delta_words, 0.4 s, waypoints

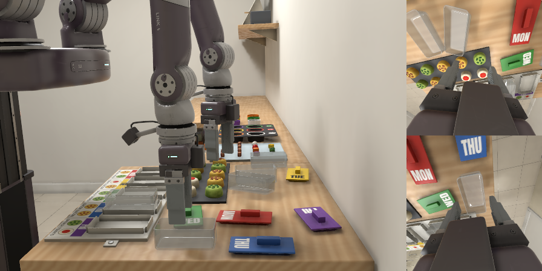R -52 261 701, 0 100 0, -11 0 -99, 69. L 32 219 958, 0 100 -1, -48 -1 -88, 69. Base. Camera 330, -1 18 98, 100 4 0

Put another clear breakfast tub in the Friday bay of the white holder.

R right 1 L right 13 up 1 away 5 cw 1 B500500500
